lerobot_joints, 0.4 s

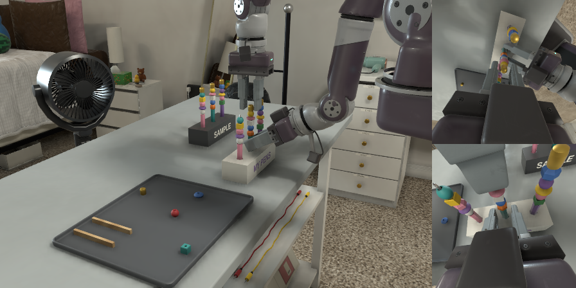R joints -48 39 63 69 33 -53 -5, 459 106 853, 82 26 -51, 30 -95 0, 30. L joints -11 28 30 85 0 36 -57, 469 109 948, -1 0 -100, -92 -38 1, 25. Torso joints 754. Base. Camera -163 826 1206, 68 -65 -35, -69 -72 -1
{"right_j1.pos": -47.6, "right_j2.pos": 39.4, "right_j3.pos": 63.3, "right_j4.pos": 69.5, "right_j5.pos": 32.7, "right_j6.pos": -52.6, "right_j7.pos": -5.0, "right_grip.pos": 32, "left_j1.pos": -11.2, "left_j2.pos": 28.3, "left_j3.pos": 30.1, "left_j4.pos": 85.5, "left_j5.pos": 0.0, "left_j6.pos": 36.5, "left_j7.pos": -56.5, "left_grip.pos": 27, "t1.pos": 753.8, "forward.pos": 0.0, "left.pos": 0.0, "turn_left.pos": 0.0}

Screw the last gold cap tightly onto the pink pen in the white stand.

{"right_j1.pos": -48.3, "right_j2.pos": 37.8, "right_j3.pos": 64.3, "right_j4.pos": 71.1, "right_j5.pos": 33.0, "right_j6.pos": -53.5, "right_j7.pos": -4.4, "right_grip.pos": 32, "left_j1.pos": -11.3, "left_j2.pos": 26.9, "left_j3.pos": 29.5, "left_j4.pos": 86.1, "left_j5.pos": 0.1, "left_j6.pos": 37.8, "left_j7.pos": -56.4, "left_grip.pos": 27, "t1.pos": 753.9, "forward.pos": 0.0, "left.pos": -0.2, "turn_left.pos": 0.0}
